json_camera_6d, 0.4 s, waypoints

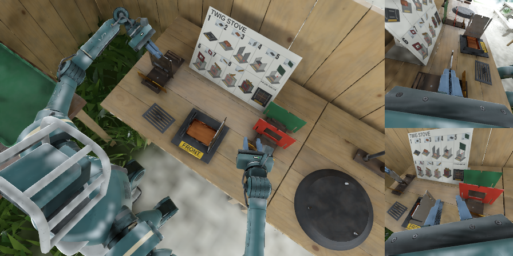R 210 49 931, 9 -60 80, 99 11 -3, 34. L -144 -315 1131, 67 63 40, -57 78 -26, 3. Base. Camera 1122, 1 -31 -95
{"right": {"position": [0.210, 0.049, 0.931], "rotation": [0.067, -0.793, -0.606, 0.993, 0.109, -0.033], "gripper": 0.034}, "left": {"position": [-0.144, -0.315, 1.131], "rotation": [0.470, 0.052, -0.881, -0.572, 0.779, -0.259], "gripper": 0.003}, "base": [0.000, 0.000, 0.000]}

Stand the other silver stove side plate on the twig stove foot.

{"right": {"position": [0.210, 0.049, 0.931], "rotation": [0.067, -0.793, -0.606, 0.993, 0.109, -0.033], "gripper": 0.034}, "left": {"position": [-0.139, -0.319, 1.075], "rotation": [0.491, 0.017, -0.871, -0.507, 0.818, -0.270], "gripper": 0.001}, "base": [0.000, 0.000, 0.000]}
